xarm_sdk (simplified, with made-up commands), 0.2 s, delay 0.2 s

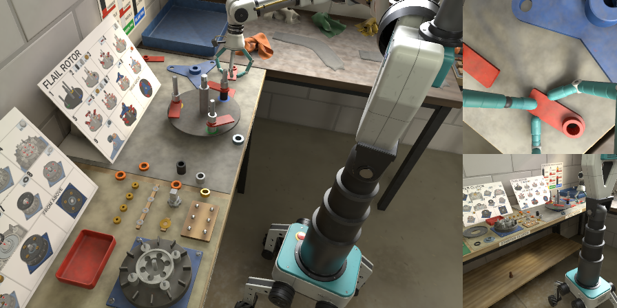R 556 -363 782, -6 18 -98, 29 -94 -19, 26, tips 0 -11 159, 22 6 165, -23 6 165. Base. Camera 112 736 1624, 24 -64 -73, -91 -41 5
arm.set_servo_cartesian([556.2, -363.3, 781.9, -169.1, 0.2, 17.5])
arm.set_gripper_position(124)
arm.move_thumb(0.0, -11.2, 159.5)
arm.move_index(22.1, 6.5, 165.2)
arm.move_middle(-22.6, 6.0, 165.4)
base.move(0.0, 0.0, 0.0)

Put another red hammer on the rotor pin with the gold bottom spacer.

arm.set_servo_cartesian([555.7, -364.0, 805.3, -169.1, 0.1, 17.5])
arm.set_gripper_position(52)
arm.move_thumb(0.0, -11.1, 159.6)
arm.move_index(4.6, 3.3, 157.1)
arm.move_middle(-5.2, 2.8, 157.3)
